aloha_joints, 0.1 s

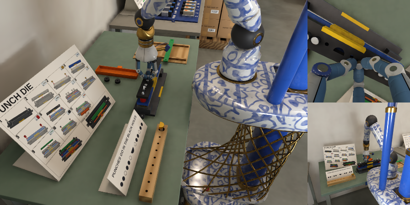R joints -41 29 -40 124 29 38 -110, 425 37 944, -3 -1 -100, 0 100 -1, 6, tips 0 -12 146, 11 6 146, -8 4 146. Torso joints 593. Base. Camera 233 854 1530, 15 -73 -66, -98 -20 0
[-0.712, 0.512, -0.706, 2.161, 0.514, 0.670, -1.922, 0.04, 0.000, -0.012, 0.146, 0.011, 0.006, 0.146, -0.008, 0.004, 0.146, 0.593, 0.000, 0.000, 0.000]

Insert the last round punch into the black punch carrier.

[-0.716, 0.526, -0.712, 2.170, 0.546, 0.655, -1.952, 0.00, 0.000, -0.003, 0.141, -0.003, -0.001, 0.138, 0.006, -0.003, 0.137, 0.593, 0.000, 0.000, 0.000]
